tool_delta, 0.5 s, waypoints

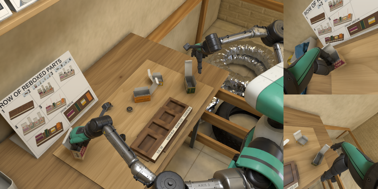R 265 917 1061, 0 100 1, -11 -1 99, 96, tips 15 -12 123, 23 106 124, 6 106 125, -10 40 66, -21 38 60. L -238 1035 683, 0 100 0, 97 0 -25, 0, tips 15 -40 124, 23 -53 125, 6 -53 125, -10 -41 57, -22 -41 51. Base. Camera 2009, 0 73 68, 100 0 0

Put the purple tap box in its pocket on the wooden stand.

Rt500500500i500500500m500500500r500500499l501500500 L534577501499500506500t501489496i499505498m500505498r500500500l500499500
